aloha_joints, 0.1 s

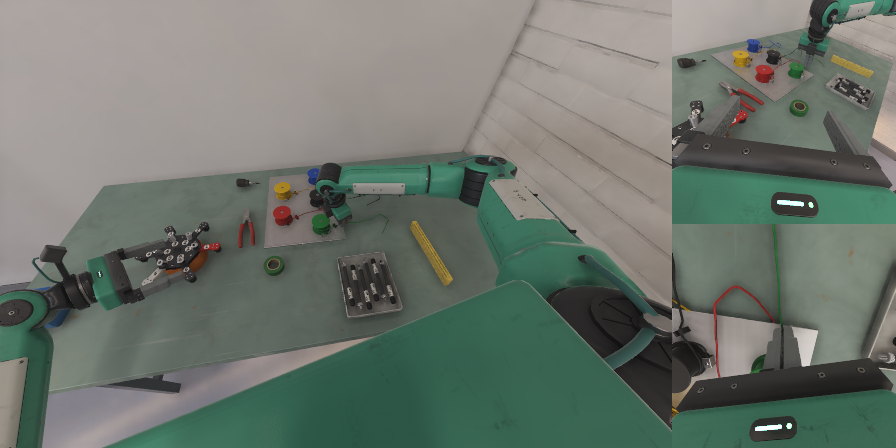R joints 72 37 -90 95 -112 89 143, 597 -216 38, 2 -19 -98, -99 -11 0, 1. L joints 1 36 8 118 96 -69 131, 511 249 189, 39 -87 -30, -91 -41 1, 110. Torso joints 655. Base. Head -20 50. Camera 127 -26 641, 60 -22 -77, -34 -94 0
[0.023, 0.622, 0.132, 2.062, 1.681, -1.210, 2.283, 1.00, 1.253, 0.653, -1.571, 1.650, -1.959, 1.552, 2.488, 0.01, 0.655, 0.000, 0.000, 0.000, -0.345, 0.874]

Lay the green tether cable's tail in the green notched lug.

[0.023, 0.622, 0.132, 2.062, 1.681, -1.210, 2.283, 1.00, 1.279, 0.634, -1.598, 1.622, -1.986, 1.525, 2.309, 0.00, 0.655, 0.000, 0.000, 0.000, -0.343, 0.875]
